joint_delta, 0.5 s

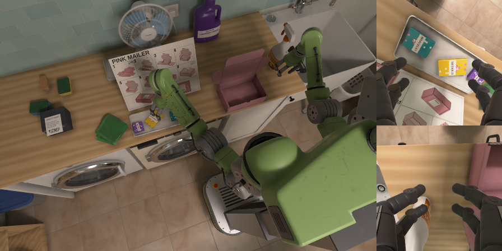R joints 13 -13 79 46 53 -137 -51, 520 -296 1052, 9 0 -100, 0 100 0, 40, tips 18 -28 146, 18 28 147, -18 28 147, -18 -28 147. L joints 19 -2 72 40 52 -139 -28, 520 356 1040, 0 2 -100, -47 88 2, 100, tips 18 58 147, 18 -58 147, -18 -58 147, -18 58 147. Torso joints 834. Base. Camera 45 429 2021, 34 -14 -93, -34 -94 2

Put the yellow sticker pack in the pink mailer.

R501495518485498503497499t500500500i500500500m500500500r500500500 L570607399473482537448501t500500500i500500500m500500500r500500500 T497 B500500500
